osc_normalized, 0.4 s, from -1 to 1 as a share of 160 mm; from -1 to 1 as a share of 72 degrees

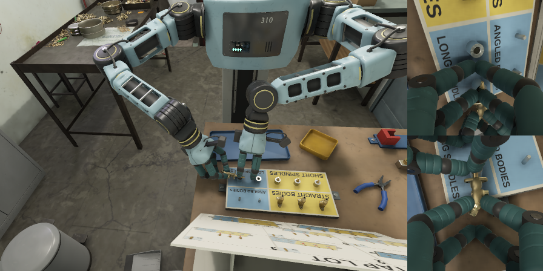R 497 -87 27, 13 52 -84, 97 -23 1, 4, tips 19 -8 129, 19 13 130, -19 5 129, -19 -5 130. L 502 -12 37, 39 -9 -92, 91 -13 40, 0, tips 18 7 131, 19 -7 131, -19 -3 130, -19 11 129. Base. Camera 845 -66 567, -67 -11 -74, -10 99 -6

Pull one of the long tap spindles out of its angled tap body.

[-0.004, -0.007, 0.001, 0.000, 0.000, 0.000, 1.00, 0.000, -0.029, 0.029, 0.000, 0.042, 0.037, 0.000, 0.042, 0.043, 0.000, -0.043, 0.043, -0.004, -0.007, 0.002, 0.000, 0.000, 0.000, 1.00, 0.000, 0.008, -0.002, 0.000, 0.000, 0.000, 0.000, 0.000, 0.000, 0.000, 0.000, 0.000, 0.000, 0.000, 0.000]
